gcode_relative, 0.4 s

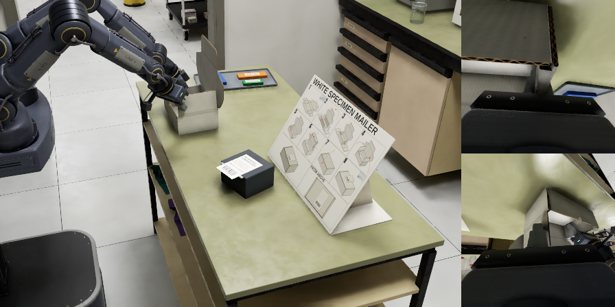R 601 -115 942, 49 34 -80, -58 81 -1, 0. L 685 131 845, 52 1 -85, -1 100 0, 9. Base. Camera 286 -1653 1740, 25 81 -53, 95 -30 0

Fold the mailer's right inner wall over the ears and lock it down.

T1 G91 G1 X40.3 Y1.9 Z17.9 A-2.1 B3.7 C-12.6 S0.0
T2 G91 G1 X0.0 Y0.2 Z0.0 A0.0 B0.0 C0.0 S0.0
